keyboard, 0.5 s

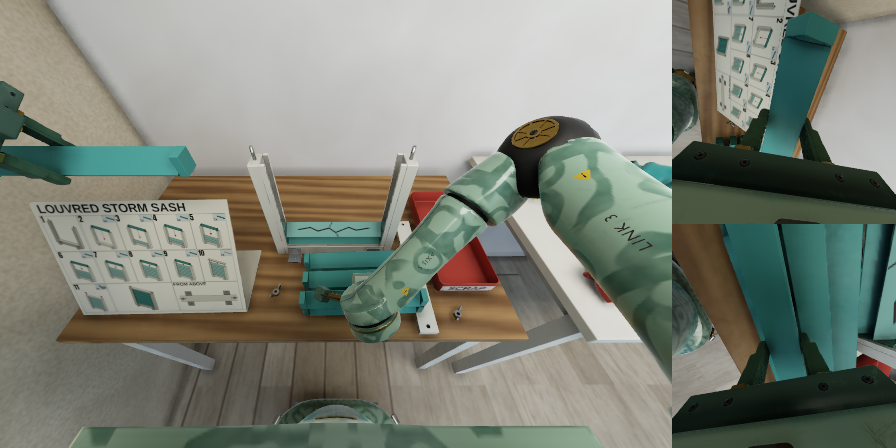R 63 527 208, 6 90 43, -2 -43 90, 42. L -421 203 293, 0 91 42, 0 -42 91, 42. Base. Head 0 50. Camera 1321, 0 77 64, 100 0 0

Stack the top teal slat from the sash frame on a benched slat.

R> d1 f12 z11 L> x10
